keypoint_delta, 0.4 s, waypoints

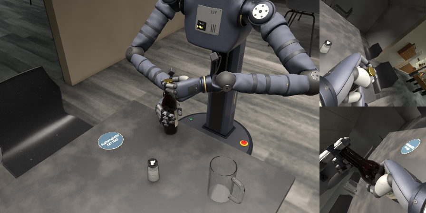R 35 685 867, 47 -1 -88, -88 -2 -47, 14, tips 16 24 122, 21 58 123, 5 47 121, -12 54 120, -27 72 109. L 0 567 922, -76 15 64, 64 -5 77, 0, tips 14 -34 122, 17 -50 122, 7 -47 62, -10 -42 56, -22 -41 51. Camera 787, -2 59 80, 100 3 0

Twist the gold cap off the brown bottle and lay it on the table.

R524502505422503464443505488t502537487i499487496m500498499r501494498l501497499 L512502514465499455473499450t509463480i506525485m500502501r500499500l500499500
